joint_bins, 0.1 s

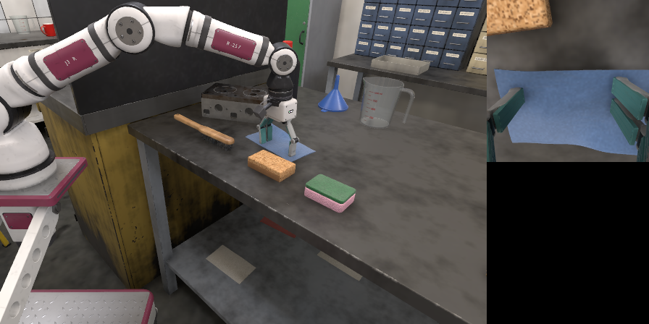R joints 85 58 1 50 1 69 -32, 391 -705 872, 3 -4 -100, 80 60 0, 99. Torso joints 316. Camera -402 -585 1281, 86 -2 -50, -2 -100 1

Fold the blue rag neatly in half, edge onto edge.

128 128 128 128 128 128 128 208 128
